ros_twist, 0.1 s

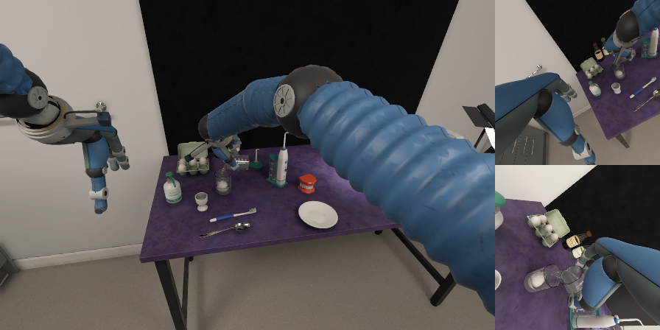R 992 -106 155, 18 -45 -88, 98 12 14, 62, tips 27 30 198, 42 119 199, 11 116 199, -19 69 90. L 692 254 305, 0 0 -100, -100 0 0, 154, tips 27 17 196, 37 -167 198, 7 -168 200, -22 -169 194. Camera 112 -13 690, 83 -14 -53, -17 -99 0

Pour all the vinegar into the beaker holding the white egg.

right_twist: {linear: {x: 0.005, y: 0.010, z: 0.002}, angular: {x: -0.27, y: 0.00, z: 0.12}}
right_gripper: {position: 0.048}
right_thumb: {thumb_x: 0.000, thumb_y: 0.000, thumb_z: 0.000}
right_index: {index_x: 0.000, index_y: 0.000, index_z: 0.000}
right_middle: {middle_x: 0.000, middle_y: 0.000, middle_z: 0.000}
right_ring: {ring_x: 0.000, ring_y: 0.000, ring_z: 0.000}
left_twist: {linear: {x: 0.000, y: 0.000, z: 0.000}, angular: {x: 0.00, y: 0.00, z: 0.00}}
left_gripper: {position: 0.154}
left_thumb: {thumb_x: 0.000, thumb_y: 0.000, thumb_z: 0.000}
left_index: {index_x: 0.000, index_y: 0.000, index_z: 0.000}
left_middle: {middle_x: 0.000, middle_y: 0.000, middle_z: 0.000}
left_ring: {ring_x: 0.000, ring_y: 0.000, ring_z: 0.000}
